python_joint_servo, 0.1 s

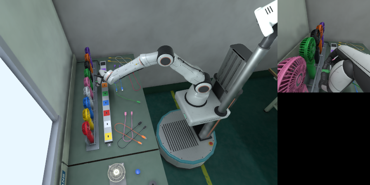R joints 18 46 79 125 -45 -24, 797 -367 104, 54 -14 -83, -21 -98 3, 0, tips 23 53 154, 27 80 157, 9 64 89, -14 61 79, -32 59 72. Torso joints 479. Base. Camera 675 661 1137, -15 -62 -77, -97 24 -1
arm.servo_j([0.313, 0.797, 1.379, 2.183, -0.784, -0.420])
arm.gripper.move(0.000)
arm.move_thumb(0.023, 0.053, 0.154)
arm.move_index(0.027, 0.080, 0.157)
arm.move_middle(0.009, 0.064, 0.089)
arm.move_ring(-0.014, 0.061, 0.079)
arm.move_little(-0.032, 0.059, 0.072)
torso.move(0.479)
base.move(0.000, 0.000, 0.000)

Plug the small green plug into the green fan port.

arm.servo_j([0.278, 0.782, 1.448, 2.001, -0.826, -0.337])
arm.move_thumb(0.026, 0.062, 0.150)
arm.move_index(0.028, 0.069, 0.151)
arm.move_middle(0.009, 0.064, 0.088)
arm.move_little(-0.030, 0.059, 0.073)
